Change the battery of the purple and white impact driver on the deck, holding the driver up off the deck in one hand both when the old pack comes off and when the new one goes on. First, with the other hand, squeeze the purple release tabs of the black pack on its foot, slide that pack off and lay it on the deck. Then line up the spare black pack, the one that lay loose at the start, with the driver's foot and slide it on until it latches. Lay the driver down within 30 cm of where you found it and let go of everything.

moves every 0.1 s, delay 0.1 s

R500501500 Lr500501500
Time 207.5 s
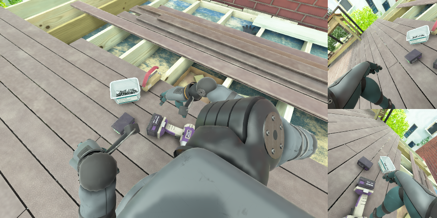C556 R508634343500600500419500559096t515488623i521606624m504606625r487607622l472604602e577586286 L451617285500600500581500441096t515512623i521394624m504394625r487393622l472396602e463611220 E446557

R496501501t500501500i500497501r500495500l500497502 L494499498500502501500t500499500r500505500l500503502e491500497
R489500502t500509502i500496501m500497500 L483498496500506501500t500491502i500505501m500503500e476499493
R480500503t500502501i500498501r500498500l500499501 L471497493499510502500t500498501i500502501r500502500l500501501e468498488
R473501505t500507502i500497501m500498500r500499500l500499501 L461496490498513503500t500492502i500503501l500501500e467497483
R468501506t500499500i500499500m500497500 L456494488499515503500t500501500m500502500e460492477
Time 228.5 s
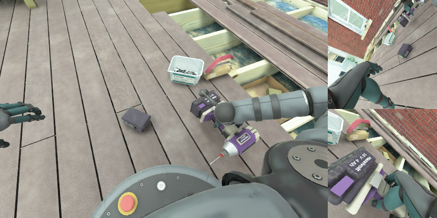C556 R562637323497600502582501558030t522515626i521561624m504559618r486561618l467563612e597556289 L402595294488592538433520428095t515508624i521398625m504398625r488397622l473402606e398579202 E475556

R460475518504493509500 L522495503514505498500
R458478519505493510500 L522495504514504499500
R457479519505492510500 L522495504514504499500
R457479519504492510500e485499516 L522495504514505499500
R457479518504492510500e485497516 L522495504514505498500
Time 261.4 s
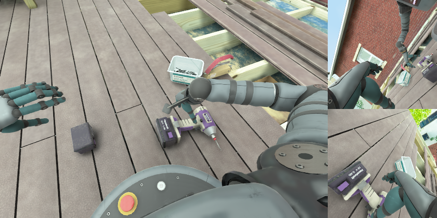C556 R524630330527596488459522589096t512489623i521601626m504605625r488605621l472603603e587569297 L425583302544564563430568479096t515509624i521398625m504398626r487397622l472398604e411597218 E475556

hold
hold
hold
hold
hold
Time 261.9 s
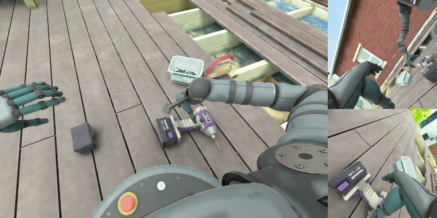C556 R524630330527596488459522589096t512489623i521600626m504605625r488605621l472603603e587569297 L425583302544564563430568479096t515509624i521398625m504398626r487397622l472398604e411597218 E475556

hold
hold
hold
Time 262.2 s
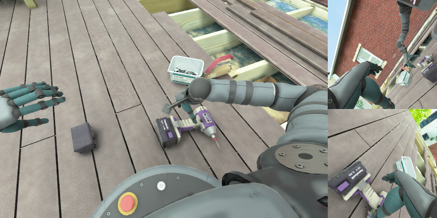C556 R524630330527596488459522589096t512489623i521600626m504605625r488605621l472603603e587569297 L425583302544564563430568479096t515509624i521398625m504398626r487397622l472398604e411597218 E475556

hold
hold
hold
hold
hold
hold
hold
hold
hold
hold
hold
hold
hold
hold
hold
hold
hold
hold
hold
hold
hold
hold
hold
hold
hold
hold
hold
hold
hold
hold
hold
hold
hold
hold
hold
hold
hold
hold
hold
hold
hold
hold
hold
hold
hold
hold
hold
hold
hold
hold
hold
hold
Ri500504499
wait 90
done
